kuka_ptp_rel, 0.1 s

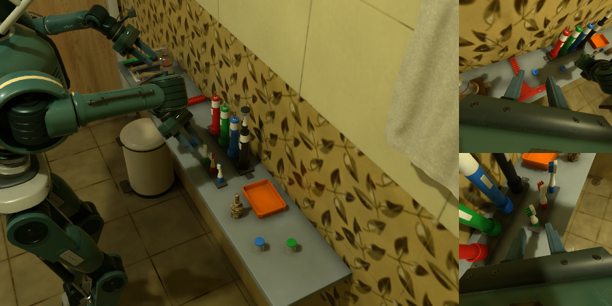R joints 85 3 -123 88 -119 95 150, 472 -105 62, 38 -59 -71, -84 -55 1, 36. L joints 25 61 -26 131 -122 60 16, 460 192 225, 62 -45 -65, -59 -81 0, 40. Torso joints 456. Camera 48 -1097 1003, 36 65 -67, 88 -48 0

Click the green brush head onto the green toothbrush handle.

R: PTP_REL {A1 -0.20, A2 0.26, A3 -0.27, A4 -0.32, A5 -0.32, A6 -0.45, A7 -0.23}
